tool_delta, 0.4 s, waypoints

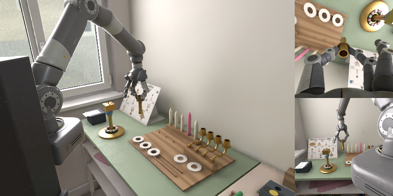R -66 379 1133, 1 100 0, -74 0 67, 23, tips 0 -25 175, 30 96 176, 0 21 177, -30 97 175. Base. Camera 1405, -2 33 95, 100 5 0

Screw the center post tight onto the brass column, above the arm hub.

R540575455500500471485t500521491i500499501m500468484r500497501 B500500500
